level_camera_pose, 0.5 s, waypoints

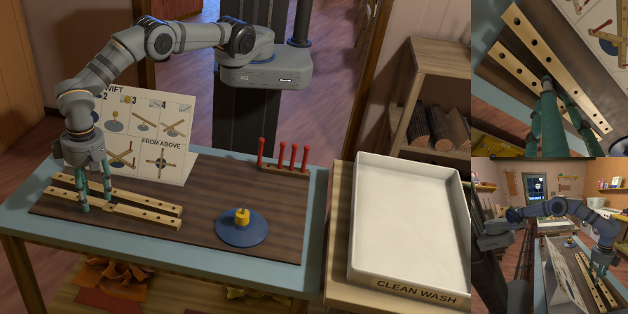R -333 792 872, 0 100 -1, 28 1 96, 57. Base. Camera 820, 3 59 81, 100 -6 0
R417698468500600499528501596057 B500500500

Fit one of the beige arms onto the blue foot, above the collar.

R417699468500600499528501596032
